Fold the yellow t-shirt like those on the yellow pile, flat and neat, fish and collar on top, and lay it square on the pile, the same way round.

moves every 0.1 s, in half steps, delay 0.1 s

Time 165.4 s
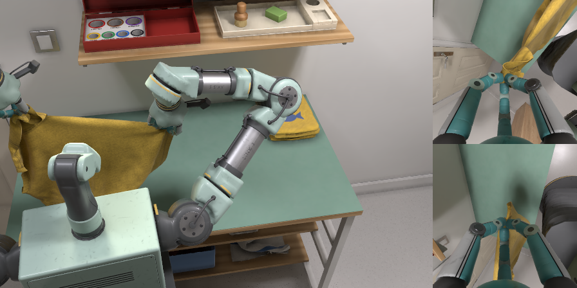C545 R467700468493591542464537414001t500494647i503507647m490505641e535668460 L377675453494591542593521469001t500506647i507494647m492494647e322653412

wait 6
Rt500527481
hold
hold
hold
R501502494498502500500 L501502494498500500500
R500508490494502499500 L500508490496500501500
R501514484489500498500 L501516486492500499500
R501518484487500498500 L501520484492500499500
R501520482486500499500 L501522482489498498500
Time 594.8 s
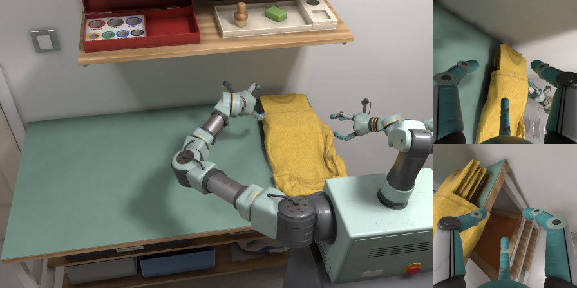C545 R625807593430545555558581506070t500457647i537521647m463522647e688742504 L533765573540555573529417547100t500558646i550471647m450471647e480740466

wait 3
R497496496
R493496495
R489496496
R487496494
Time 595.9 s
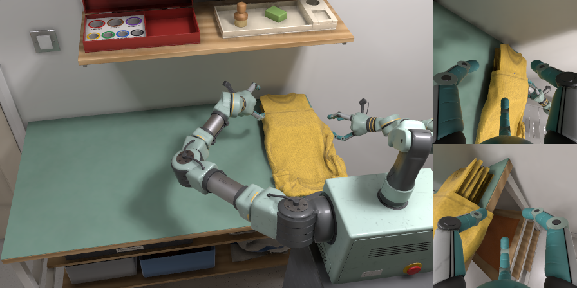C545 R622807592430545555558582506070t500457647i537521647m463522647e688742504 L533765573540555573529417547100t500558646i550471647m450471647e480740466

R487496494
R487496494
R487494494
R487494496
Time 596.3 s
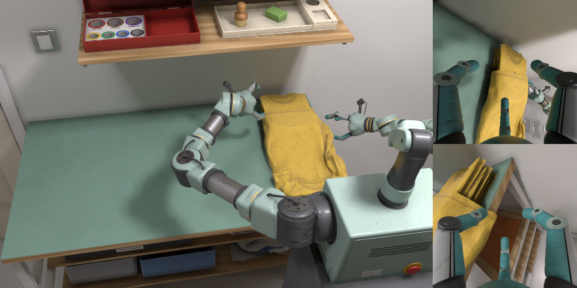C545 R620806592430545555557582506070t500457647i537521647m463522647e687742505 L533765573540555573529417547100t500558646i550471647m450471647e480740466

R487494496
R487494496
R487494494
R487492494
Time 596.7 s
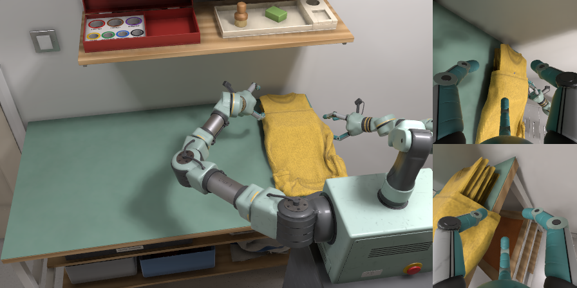C545 R618806591430545555557582506070t500457647i537521647m463522647e686742505 L533765573540555573529417547100t500558646i550471647m450471647e480740466

R487492494
R487492494
R487494496
R489494496
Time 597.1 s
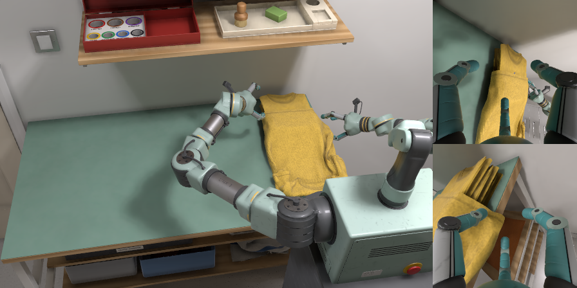C545 R615805591430545555557582506070t500457647i537521647m463522647e686742505 L533765573540555573529417547100t500558646i550471647m450471647e480740466

R491494496
hold
R497494496
hold
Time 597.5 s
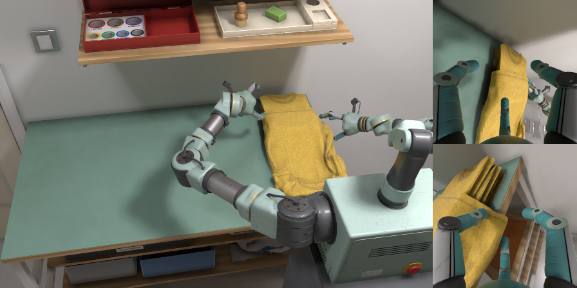C545 R614805591430545555557582506070t500457647i537521647m463522647e685742505 L533765573540555573529417547100t500558646i550471647m450471647e480740466

R500496498
hold
Rt500505500i496497500m504497500
hold
R499494496t500505500i495497500m504497500
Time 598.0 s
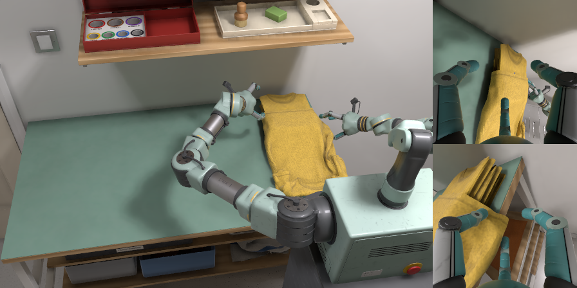C545 R613805591430545555557582506065t500460647i536520647m465520647e685742505 L533765573540555573529417547100t500558646i550471647m450471647e480740466

Rt500505500i495498500m504498500
R502492498t500505500i495498500m505498500
Rt500505500i495498500m505498500
R502494498t500505500i495497500m504497500
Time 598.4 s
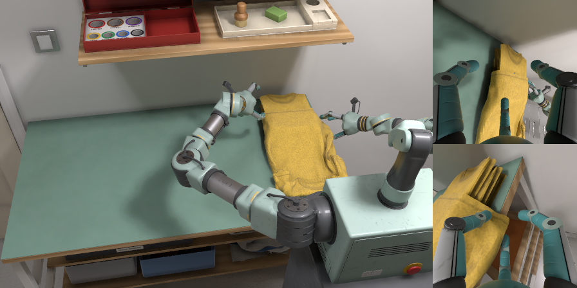C545 R613804591430545555557582506053t500466647i530517647m470518647e685741505 L533765573540555573529417547100t500558646i550471647m450471647e480740466

R500494498t500505500i496497500m504497500
R500494498t500505500i495497500m504497500
R500494498t500505500i495497500m504498500
R502494498t500505500i495497500m504498500
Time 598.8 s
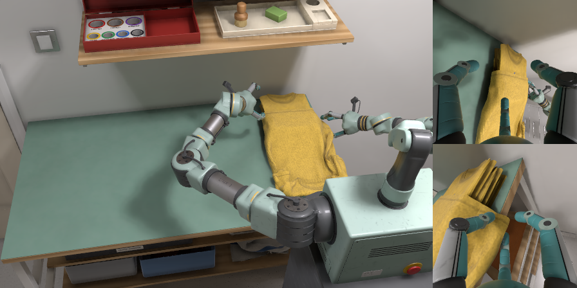C545 R613804591430545555557582506041t500472647i524514647m475514647e685741505 L533765573540555573529417547100t500558646i550471647m450471647e480740466

Rt500505500i495497500m504498500
R502494498t500505500i495497500m504498500
R499494496t500505500i495497500m504497500
R499492496t500505500i495497500m504497500
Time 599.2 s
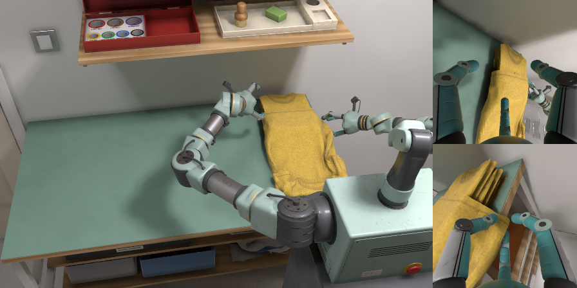C545 R613803591430545555557582506029t500479647i518511647m479512647e686740506 L533765573540555573529417547100t500558646i550471647m450471647e480740466

Rt500505500i495497500m504497500
R502494498502500498500t500505500i495497500m505498500
R502494498t500505500i495497500m505498500
Rt500505500i495497500m505498500
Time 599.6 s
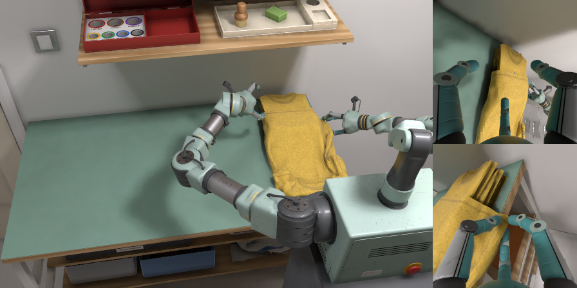C545 R613803591430545555558582507016t500485647i513507647m484509647e686740506 L533765573540555573529417547100t500558646i550471647m450471647e480740466

Rt500505500i495497500m505497500
R500496498t500505500i495497500m505497500
Rt500505500i494497499m505497500
Rt500505500i494497499m505497499
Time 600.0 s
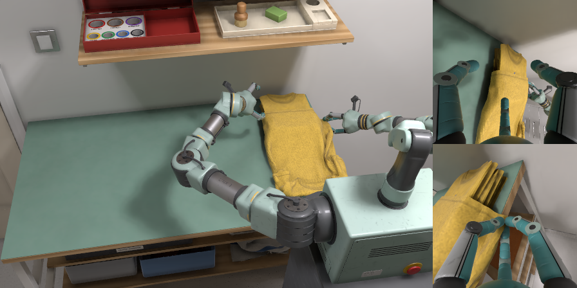C545 R613802591430545555558581507004t500491647i507504647m490506647e686739506 L533765573540555573529417547100t500558646i550471647m450471647e480740466

Rt500506500i494496499m506497499
Rt500507499i494497499m507496499
Rt500506498i495497497m506496497
Rt500516491i481489487m519488488
Rt500525483i470483475m530482476
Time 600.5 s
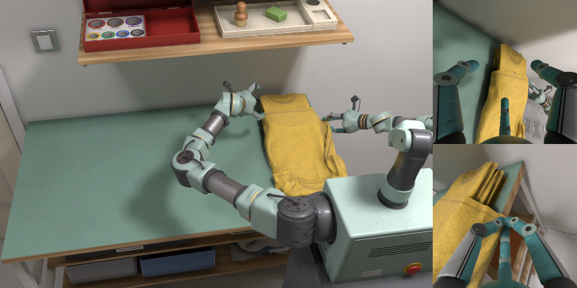C545 R613802591430545555558581507000t500493649i505503649m490506649e686739506 L533765573540555573529417547100t500558646i550471647m450471647e480740466

Rt500530479i466480468m535479469
Rt500529480
Ri468479469m533478470
Rm529478472
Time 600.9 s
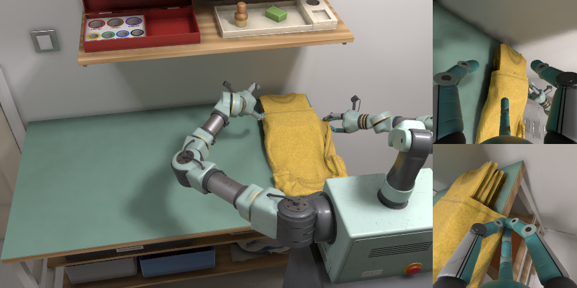C545 R613802591430545555558581507000t500495648i503504648m496507647e686739506 L533765573540555573529417547100t500558646i550471647m450471647e480740466

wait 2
R504494497
R506490497
R508484497
R508480499
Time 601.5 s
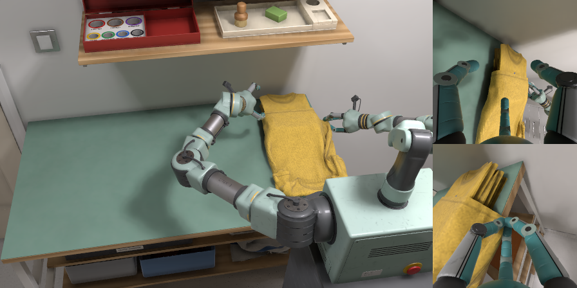C545 R614802591430545555558581507000t500494648i504503648m496507647e686739506 L533765573540555573529417547100t500558646i550471647m450471647e480740466

R510478498498498502500
R512476500
R512476500
R512474500500500500500
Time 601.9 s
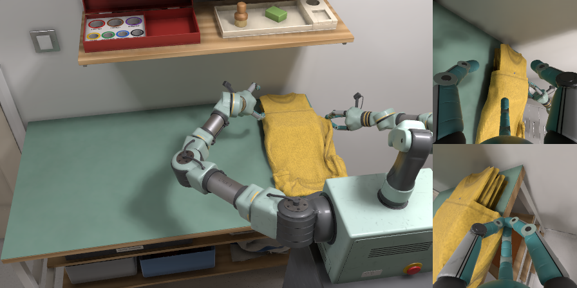C545 R615798591429545554557582507000t500494648i504503648m496507647e687736506 L533765573540555573529417547100t500558646i550471647m450471647e480740466

R510476498
R510478498
R508480499
R508484497
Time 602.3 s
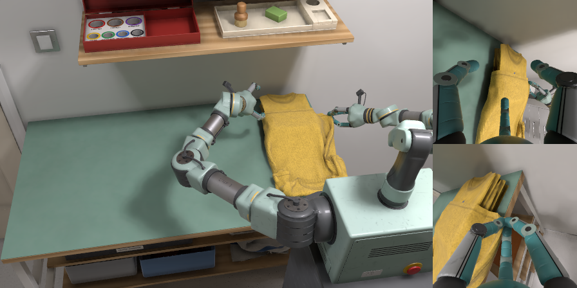C545 R617795592429545555557582507000t500494648i504503648m496507647e689733505 L533765573540555573529417547100t500558646i550471647m450471647e480740466

hold
hold
hold
hold
R502494500 L504498499498500500500t500491501i494504500m507504500
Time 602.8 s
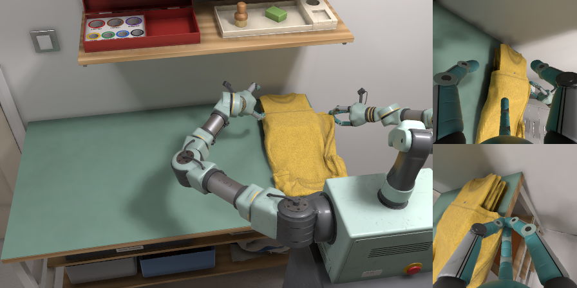C545 R618794591429545555557582507000t500494648i505503648m496507647e690732505 L533765573540555573529417547100t500558646i550471647m450471647e480740466

R504492499 L508498501496498503500t500488501i491506500m510506500
R506488499498502500500 L513498504494498503500t500489500i491506500m510506500
R508488499 L515498503494498503500i490506500m510506500
R508486499498504500500 L515500505494498503500t500491500i490506500m510506500
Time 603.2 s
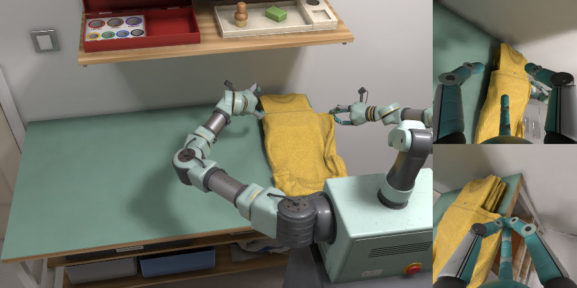C545 R619793592429545555557582506000t500494648i505502648m496507647e690731505 L534765574539557572530418549078t500546647i541476647m459477647e481739468

R510488500498504500500 L517500505492496503500t500489500i489506500m511506500
R510484500498504500500 L520500509492496503500t500488500i490506500m510506500
R512484500498504500500 L520500509491496504500t500494500i495503500m505503500
R513484502498504502500 L522502510491496504500i498501499m502501499
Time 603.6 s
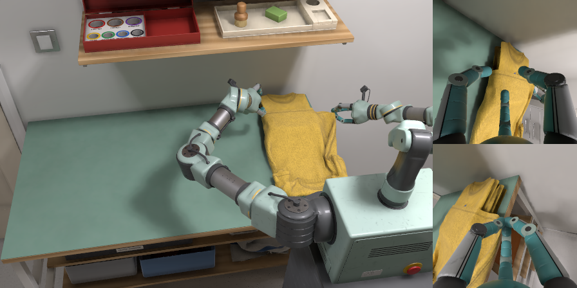C545 R620791592431546556557582504000t500494648i505502648m496506647e691729505 L537766575536561570530421553051t500534647i529483647m471484647e483737471

R514486501498504502500 L524502510489496504500t500494498i492504497m507504497
R517486503496504501500 L524502512489496504500t500497500i498501500m501501500
R516486501496504501500i465481468m528482473e491480506 L524504512489496506500t500496499i495503499m504502499
R516488501e494484501 L524504512489496506500t500501501i502499501m498499501
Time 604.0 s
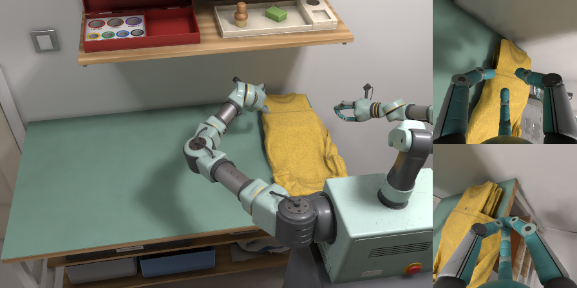C545 R623789593432546557556583501000t500495648i505502649m496504646e692727505 L541767578534567567531425559042t500530646i524486646m475486646e488735475

R516490501498504500500e494490503 L524506512489496506500
R519490503t500506496i492497494m504495497 L526506512489496504500
R521492504498504500500 L526508512487496504500
R521494504498504500500t500510494i488494491m509492494 L526508512487496506500
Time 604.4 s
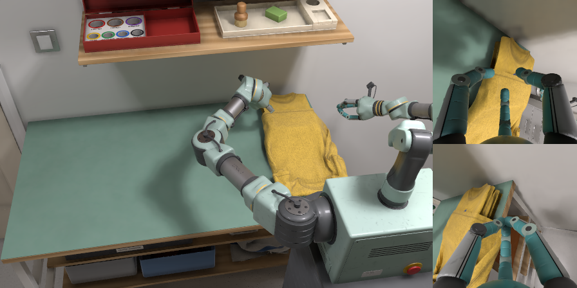C545 R626787594433547557556583499000t500493648i506503648m495505647e692724505 L545769580530572562531431565044t500530647i526485646m474485646e494733480

R519492503t500520488i476487482m520486484 L524508512489496506500
R519492503498504500500t500516491i480489486m517488488 L524508510489498506500
R519492503t500509495i489493493m508493494 L522510510489498504500
R519494503498502500500t500504497i494496496m502496498 L522510510489498504500
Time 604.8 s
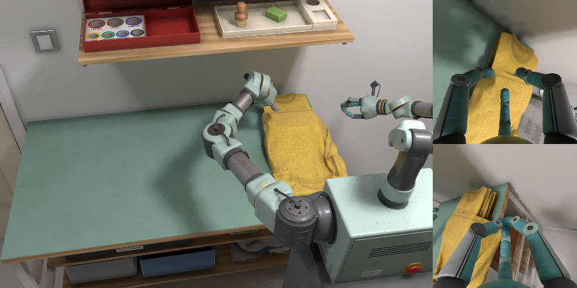C545 R630787595434547558556583496000t500494647i506503648m496505646e693723504 L549771582526578557532437570044t500530647i526485646m474485646e501730485

R519494503498502500500i494497496 L520510511491496506500
R516494501 L520510509491496506500
R516494501 L519508507493498505500
R514496501500502500500i494497497m503496498 L517508505492498503500
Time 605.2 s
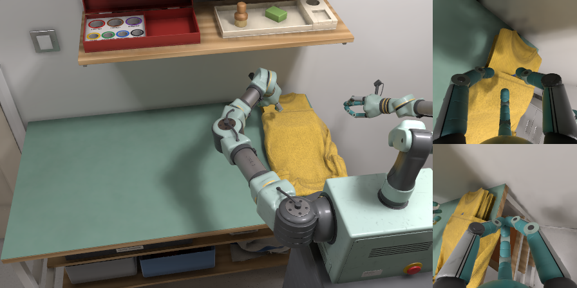C545 R633786596434548558555583495000t500493647i507503647m494505646e694722504 L553774585523582553533442575044t500530647i526485646m474485646e508729489

R514496501 L513508504492498503500
R510498500 L511506504
R510498498 L509504503496500503500
R506498499500502500500t500505498m502496498 L506502501
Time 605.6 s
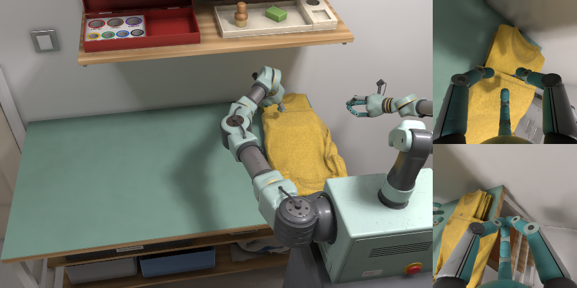C545 R635786597435547559555583494000t500493647i507503648m494504646e694722504 L555775586521584550533446577044t500530647i526485646m474485646e514728492

R502496498 L502498498498500500500
Rt500505497 L499498496
hold
hold
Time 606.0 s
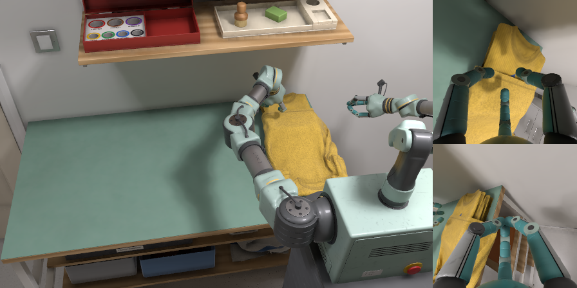C545 R636786597435548559555583494000t500492647i507503647m494504646e695723503 L556776586521585549533447578044t500530647i526485646m474485646e516728492

hold
Rt500505498i495498497
hold
L497496494
R497496496
hold
Rt500504497
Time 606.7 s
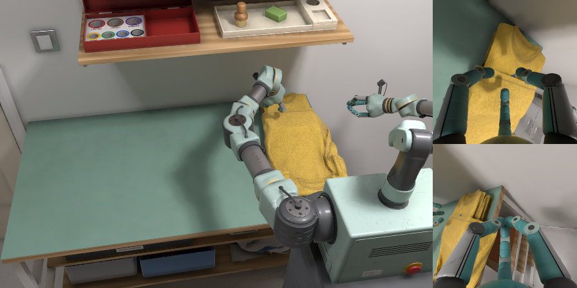C545 R636786597435548559555583494000t500492647i507503647m494504646e695723503 L556776586521585549533447578044t500530647i526485646m474485646e515728492

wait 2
R497502494500498500500t500501499i498500498m499499499
R497508492t500485501i512508501m486506501
R494516491502496500500t500470501i525515501m473514501
R492518491t500470499i531518500m470517500
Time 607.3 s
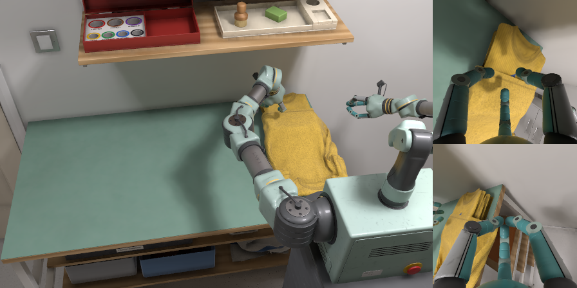C545 R635787596434547559555583494014t500484647i512507647m487506646e695723504 L556776586521585549533447578044t500530647i526485646m474485646e515728492

R492522491502496500500t500478499i522513499
R490524492502496500500m489507499
R490526490504494499500t500496500m496503500
R488528490504494499500i501500500m499501500
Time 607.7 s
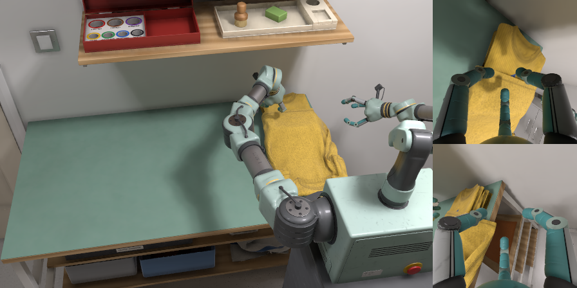C545 R634792595433547558556583497071t500456647i538522647m462521646e694727504 L556776586521585549533447578044t500530647i526485646m474485646e515728492

R486526490504494497500
R486526490504496497500m501500500
R484524491504496499500t500501500i499500500
R484526491504496499500
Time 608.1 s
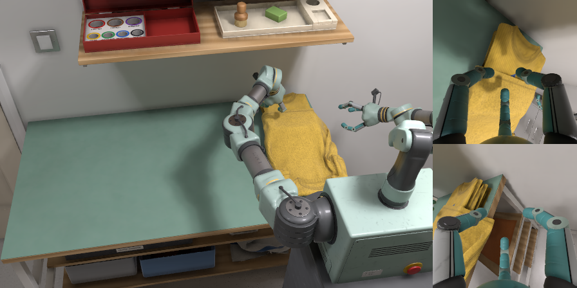C545 R632797594432546556556583500072t500456647i538522647m462522646e693732504 L556776586521585549533447578044t500530647i526485646m474485646e515728492

R482520493504496499500
R482520493502496500500
R481516495502496500500
R481516493
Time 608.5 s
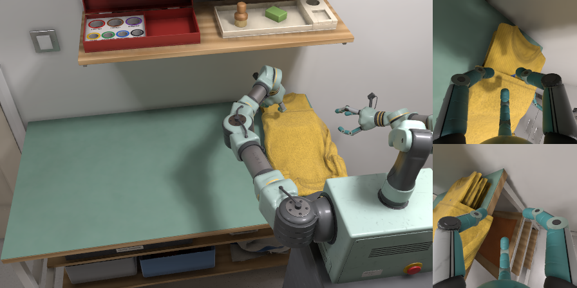C545 R630801594431546556557582503071t500457647i538522647m462522646e692736504 L556776586521585549533447578044t500530647i526485646m474485646e515728492

R481512495502498498500
R481512493502498498500
R483508495
R483508495502498500500
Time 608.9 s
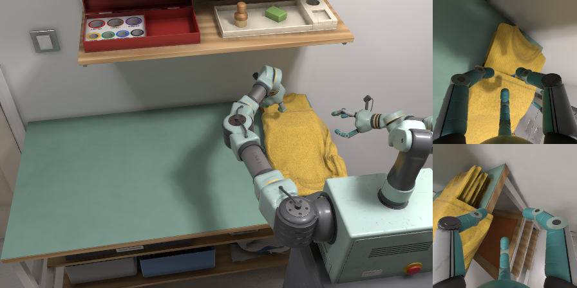C545 R626804593430546555557582505071t500457647i538522647m462522646e689739504 L556776586521585549533447578044t500530647i526485646m474485646e515728492

R485504497
R485504497502498500500
R487502496
R489500496
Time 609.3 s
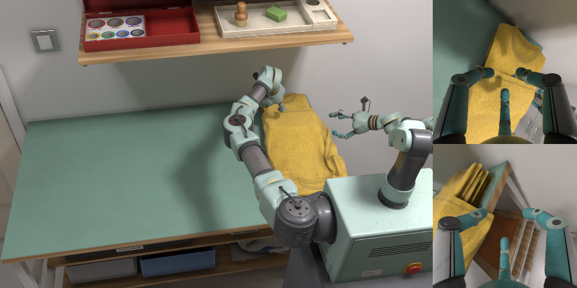C545 R624806593429545554557582506071t500457647i538522647m462522646e688741505 L556776586521585549533447578044t500530647i526485646m474485646e515728492

R493498495
hold
hold
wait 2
R495496497
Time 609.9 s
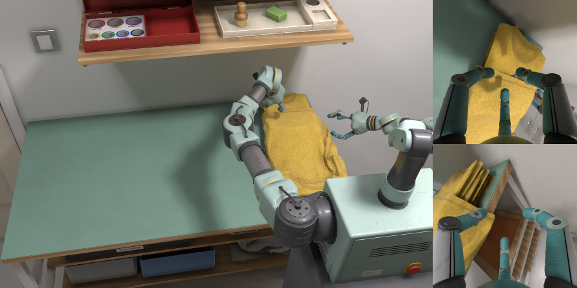C545 R623806593429545554557582506071t500457647i538522647m462522646e687741505 L556776586521585549533447578044t500530647i526485646m474485646e515728492

R491496497
R487494498
R485494497
R485494497
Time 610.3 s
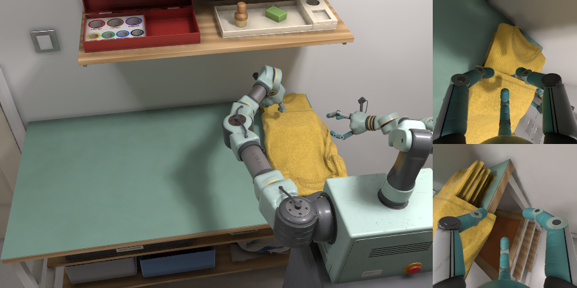C545 R622806593429545554557582506071t500457647i538522647m462522646e686741505 L556776586521585549533447578044t500530647i526485646m474485646e515728492

R483494497502500500500
R485494497
R485496497
R485496497
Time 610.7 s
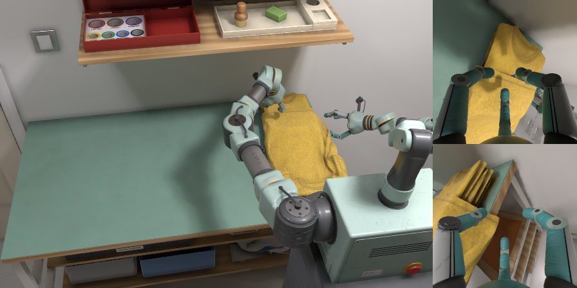C545 R619805593429545555557582507071t500457647i538522647m462522646e685741505 L556776586521585549533447578044t500530647i526485646m474485646e515728492

R483496497
R484494499
R485494497
R486494499
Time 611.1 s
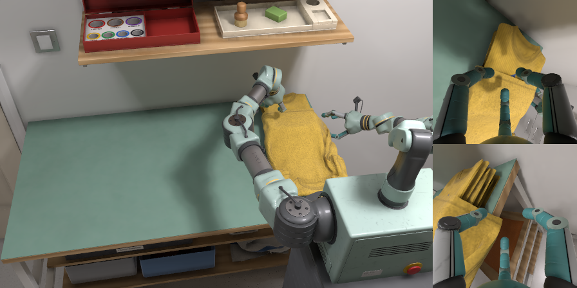C545 R616805593429545555557582507071t500457647i538522647m462522646e684742506 L556776586521585549533447578044t500530647i526485646m474485646e515728492

R485494497
R486494499
R487494498
R489494498
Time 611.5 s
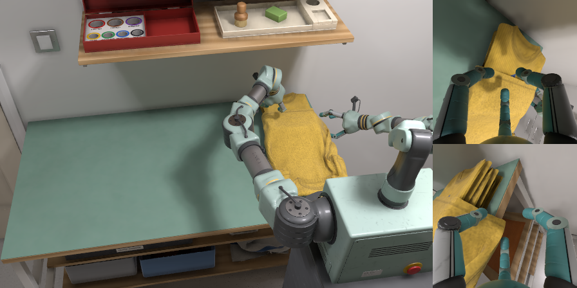C545 R614805593429545555557582507071t500457647i538522647m462522646e683742506 L556776586521585549533447578044t500530647i526485646m474485646e515728492

hold
hold
hold
R499496496502500500500t500501500i499499500
R499492492506500497500t500509500i492495500m508496500
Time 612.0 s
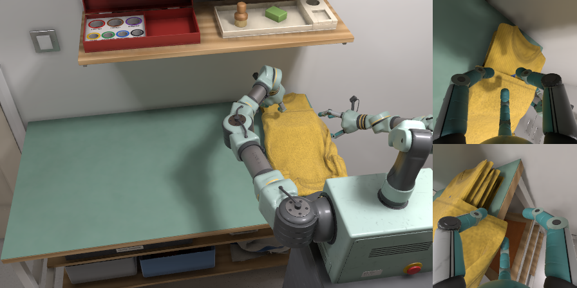C545 R613805593429545555557582507071t500457647i537522647m462522646e682741507 L556776586521585549533447578044t500530647i526485646m474485646e515728492

R498488490509498492500t500512500i489494500m510494500
R498486488510494490500t500512500i489494500m510494500
R498484490512494490500t500504500m507496500
R498484490512492490500t500507498i491494497m509495498
